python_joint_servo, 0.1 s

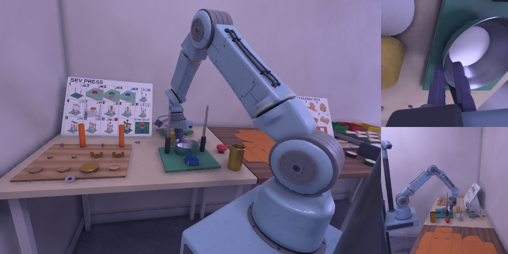R joints -5 44 -13 98 -8 61 53, 557 -38 55, -22 -2 -98, -96 -16 22, 12. Torso joints 450. Base. Camera -34 405 351, 72 -62 -30, -62 -77 10
arm.servo_j([-0.090, 0.770, -0.230, 1.703, -0.132, 1.064, 0.921])
arm.gripper.move(0.012)
torso.move(0.450)
base.move(0.000, 0.000, 0.000)

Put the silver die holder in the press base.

arm.servo_j([-0.092, 0.765, -0.232, 1.685, -0.142, 1.092, 0.916])
